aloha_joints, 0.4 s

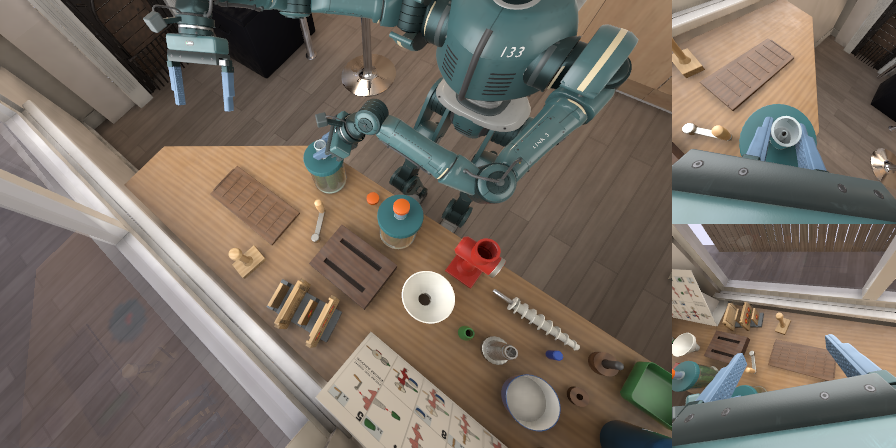R joints 107 53 -67 63 -87 84 -12, 612 -384 404, 64 29 -71, 41 -91 -1, 110. L joints 76 -6 -72 83 -124 66 24, 469 -233 174, 34 -62 -70, -88 -48 0, 31. Torso joints 408. Base. Camera 754 185 885, -18 -32 -93, -63 77 -14
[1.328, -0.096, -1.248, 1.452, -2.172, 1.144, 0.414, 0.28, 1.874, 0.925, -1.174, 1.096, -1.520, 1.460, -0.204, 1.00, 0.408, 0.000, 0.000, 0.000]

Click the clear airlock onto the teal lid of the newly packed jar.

[1.299, -0.096, -1.273, 1.440, -2.187, 1.122, 0.409, 0.20, 1.874, 0.919, -1.174, 1.080, -1.520, 1.461, -0.213, 1.00, 0.407, 0.000, 0.000, 0.000]
